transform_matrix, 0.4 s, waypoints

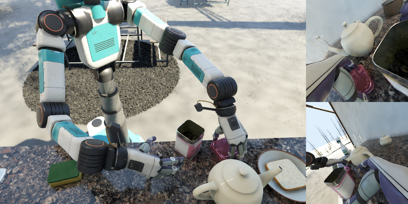R 630 -187 95, 0 91 -40, 100 -1 -3, 93, tips 15 -10 122, 21 103 119, 4 106 123, -12 106 119, -29 101 98. L 751 -11 27, 0 0 -100, -91 42 0, 76, tips 14 -1 123, 21 -92 122, 4 -91 123, -12 -91 120, -28 -87 105. Camera 818 -439 572, -52 54 -66, 73 69 -1
right matrix: 0.027 1.000 -0.005 0.630 0.404 -0.007 0.915 -0.187 0.914 -0.027 -0.404 0.095; gripper: 0.093; thumb: 0.015 -0.010 0.122; index: 0.021 0.103 0.119; middle: 0.004 0.106 0.123; ring: -0.012 0.106 0.119; little: -0.029 0.101 0.098
left matrix: -0.416 -0.909 -0.004 0.751 -0.909 0.416 -0.004 -0.011 0.006 0.002 -1.000 0.027; gripper: 0.076; thumb: 0.014 -0.001 0.123; index: 0.021 -0.092 0.122; middle: 0.004 -0.091 0.123; ring: -0.012 -0.091 0.120; little: -0.028 -0.087 0.105

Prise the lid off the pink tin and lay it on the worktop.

right matrix: 0.075 0.997 0.000 0.587 0.620 -0.047 0.783 -0.226 0.781 -0.059 -0.622 0.126; thumb: 0.015 -0.011 0.121; middle: 0.004 0.105 0.123; little: -0.029 0.102 0.098
left matrix: -0.415 -0.910 -0.001 0.751 -0.910 0.415 -0.003 -0.010 0.004 -0.001 -1.000 0.016; gripper: 0.061; thumb: 0.017 -0.056 0.107; index: 0.020 -0.060 0.122; middle: 0.004 -0.073 0.121; ring: -0.011 -0.080 0.120
